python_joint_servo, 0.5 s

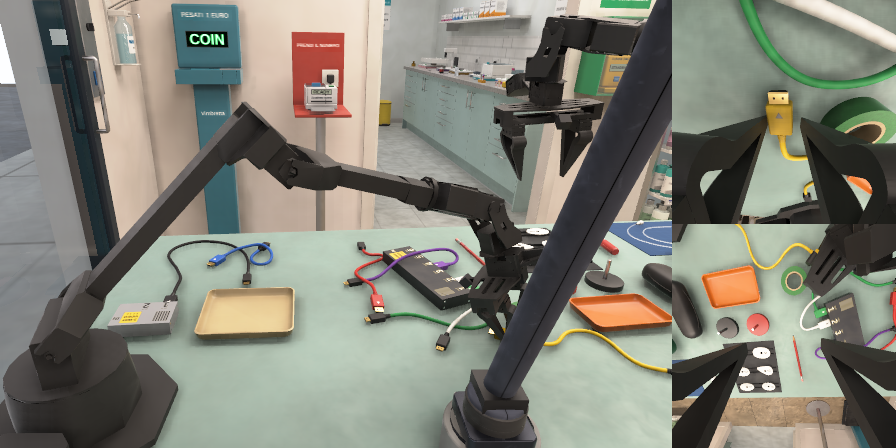R joints 52 11 73 -4 98 49, 323 -161 237, 3 -8 -100, -4 100 -9, 66. L joints 72 45 62 14 58 -62, 206 -107 16, -11 -31 -95, 79 -61 10, 30. Camera -354 178 426, 92 -2 -38, -2 -100 1
right.servo_j([0.902, 0.195, 1.278, -0.076, 1.717, 0.854])
right.gripper.move(0.066)
left.servo_j([1.253, 0.788, 1.082, 0.240, 1.020, -1.090])
left.gripper.move(0.030)

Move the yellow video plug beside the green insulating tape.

left.servo_j([1.225, 0.654, 1.190, 0.212, 1.044, -1.010])
left.gripper.move(0.032)
